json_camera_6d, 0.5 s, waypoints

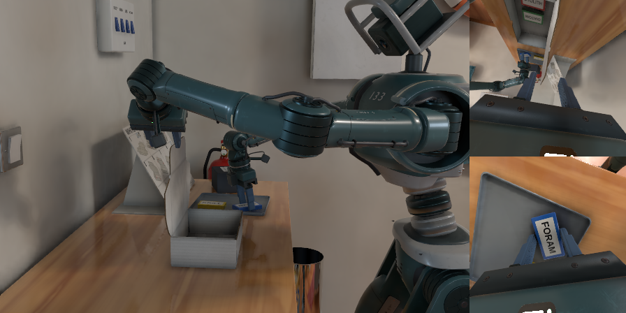R 39 150 1631, 17 95 27, 44 17 -88, 49. L -151 -34 1118, 3 51 86, -100 -5 6, 44. Base. Camera 480, 1 -98 -19
{"right": {"position": [0.039, 0.150, 1.631], "rotation": [0.880, -0.271, 0.389, 0.441, 0.170, -0.881], "gripper": 0.049}, "left": {"position": [-0.151, -0.034, 1.118], "rotation": [-0.073, 0.861, -0.504, -0.997, -0.047, 0.063], "gripper": 0.044}, "base": [0.000, 0.000, 0.000]}

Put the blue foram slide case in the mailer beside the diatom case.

{"right": {"position": [0.039, 0.150, 1.631], "rotation": [0.881, -0.270, 0.390, 0.442, 0.170, -0.881], "gripper": 0.040}, "left": {"position": [-0.151, -0.034, 1.118], "rotation": [-0.072, 0.861, -0.504, -0.997, -0.047, 0.063], "gripper": 0.044}, "base": [0.000, 0.000, 0.000]}
